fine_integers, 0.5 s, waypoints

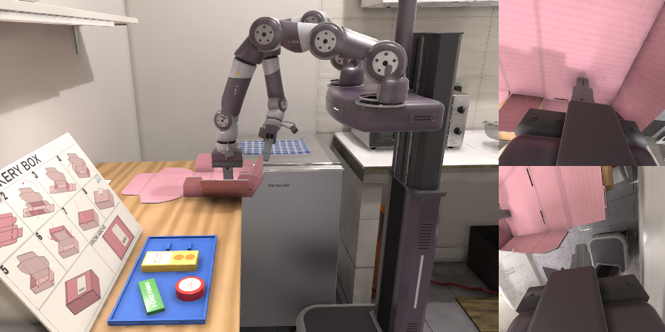R 351 -208 924, 24 48 -84, -5 -86 -50, 0. L 485 66 915, 0 0 -100, -100 6 0, 0. Base. Camera 430 1230 1378, -1 -95 -32, -100 2 -1
35121,-20755,92362,-26032,1487,-3047,0,48459,6583,91501,21504,-22866,-63,0,0,0,0

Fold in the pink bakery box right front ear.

35383,-17988,92384,-26106,1365,-3015,11,48424,6582,91033,21510,-22867,-35,500,3,5,1
